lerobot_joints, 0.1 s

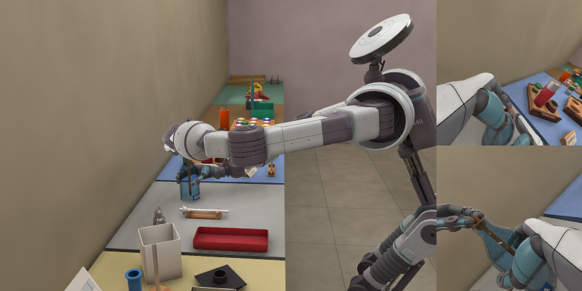R joints 90 16 -96 75 144 23 13, 865 244 100, 20 95 -23, 98 -20 0, 75, tips 24 11 153, 32 105 154, 7 107 155. L joints 109 55 -94 81 126 -35 19, 862 234 233, -11 -75 -66, -99 7 8, 0, tips 21 -45 153, 23 -77 155, 9 -54 81. Torso joints 467. Base. Camera -213 1682 848, 50 -81 -31, -85 -52 -3
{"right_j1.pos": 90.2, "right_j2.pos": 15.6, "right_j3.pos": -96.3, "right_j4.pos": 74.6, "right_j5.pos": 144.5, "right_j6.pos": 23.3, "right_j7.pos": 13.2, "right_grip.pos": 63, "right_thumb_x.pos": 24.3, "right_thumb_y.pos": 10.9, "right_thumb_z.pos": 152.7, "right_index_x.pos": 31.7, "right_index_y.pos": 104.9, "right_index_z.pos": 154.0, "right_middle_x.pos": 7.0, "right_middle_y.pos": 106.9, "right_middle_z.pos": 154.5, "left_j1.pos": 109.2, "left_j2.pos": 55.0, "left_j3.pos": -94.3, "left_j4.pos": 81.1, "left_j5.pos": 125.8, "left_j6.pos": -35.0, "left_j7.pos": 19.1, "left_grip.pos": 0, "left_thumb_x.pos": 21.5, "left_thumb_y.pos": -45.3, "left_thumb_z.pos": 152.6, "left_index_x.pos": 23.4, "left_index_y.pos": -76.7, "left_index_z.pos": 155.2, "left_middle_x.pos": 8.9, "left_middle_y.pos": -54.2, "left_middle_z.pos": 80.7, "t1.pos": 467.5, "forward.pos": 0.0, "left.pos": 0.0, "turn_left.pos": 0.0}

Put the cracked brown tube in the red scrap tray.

{"right_j1.pos": 89.4, "right_j2.pos": 15.5, "right_j3.pos": -95.9, "right_j4.pos": 73.9, "right_j5.pos": 143.6, "right_j6.pos": 22.5, "right_j7.pos": 13.8, "right_grip.pos": 50, "right_thumb_x.pos": 23.6, "right_thumb_y.pos": 50.8, "right_thumb_z.pos": 146.7, "right_index_x.pos": 29.6, "right_index_y.pos": 79.4, "right_index_z.pos": 152.1, "right_middle_x.pos": 5.9, "right_middle_y.pos": 94.3, "right_middle_z.pos": 152.8, "left_j1.pos": 109.7, "left_j2.pos": 54.8, "left_j3.pos": -94.0, "left_j4.pos": 80.7, "left_j5.pos": 125.9, "left_j6.pos": -36.1, "left_j7.pos": 19.4, "left_grip.pos": 0, "left_thumb_x.pos": 26.7, "left_thumb_y.pos": -80.9, "left_thumb_z.pos": 135.3, "left_index_x.pos": 31.7, "left_index_y.pos": -38.1, "left_index_z.pos": 136.3, "left_middle_x.pos": 8.9, "left_middle_y.pos": -55.2, "left_middle_z.pos": 78.7, "t1.pos": 467.1, "forward.pos": 0.0, "left.pos": 0.1, "turn_left.pos": 0.0}
